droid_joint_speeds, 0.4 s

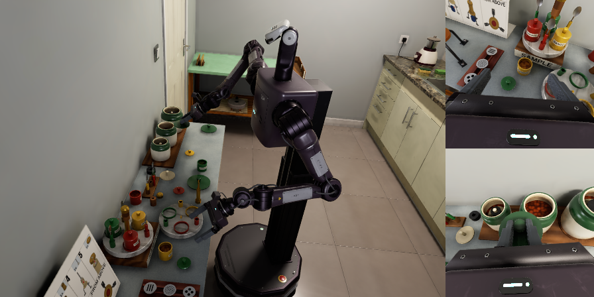R joints 48 109 -97 131 14 -28 -92, 415 -426 963, 79 -12 -60, -15 -99 0, 23. L joints -35 15 19 127 -22 -36 -150, 449 336 922, 82 4 -57, 5 -100 0, 110. Torso joints 780. Base. Camera 588 1168 1832, -21 -81 -55, -98 21 7

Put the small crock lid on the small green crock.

[0.04, -0.49, 0.21, -0.37, -0.27, 0.16, -0.07, 0.87, -0.01, 0.00, 0.01, 0.01, 0.00, 0.01, 0.00, 0.00, 0.000, 0.000, 0.000, 0.000]
